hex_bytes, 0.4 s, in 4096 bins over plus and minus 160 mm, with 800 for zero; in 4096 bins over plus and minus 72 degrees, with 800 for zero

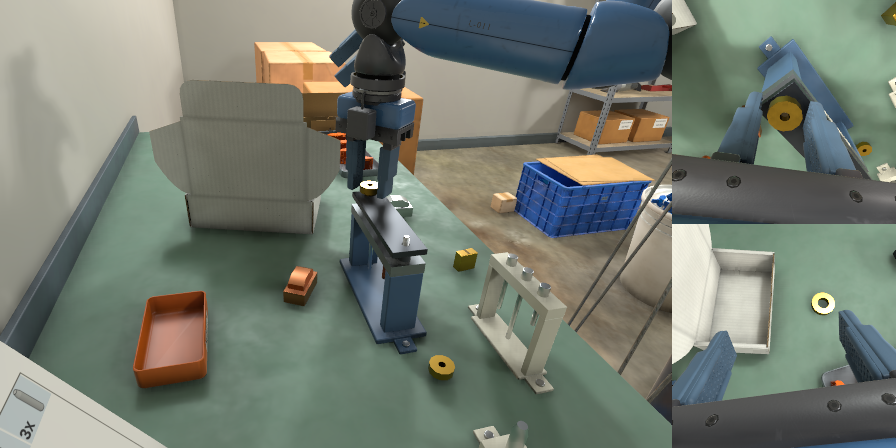R 14 132 839, -72 69 4, -11 -17 98, 94. L 57 249 569, 0 100 0, 83 0 -56, 39. Base. Camera 399, 2 49 87, 100 -3 0

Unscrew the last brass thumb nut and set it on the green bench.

8008008008008008000008018098007FE802D1B952800800800
